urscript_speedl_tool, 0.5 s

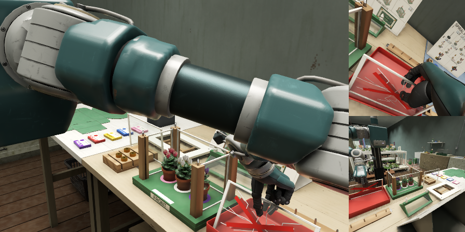R 220 434 632, -5 100 -5, 82 7 56, 13, tips 15 33 124, 24 61 125, 7 62 125, -10 41 59, -21 40 54. Base. Camera 565, 0 30 95, 100 -1 0

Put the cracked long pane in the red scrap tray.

speedl(in_tool([0.004, 0.053, 0.036, 0.12, 0.00, 0.00]), a=5)
rq_move(188)
set_thumb([0.000, -0.010, 0.000])
set_index([0.000, 0.011, 0.000])
set_middle([-0.001, 0.013, -0.001])
set_ring([0.000, 0.000, 0.007])
set_little([-0.001, 0.002, 0.007])
set_base([0.000, 0.000, 0.000])
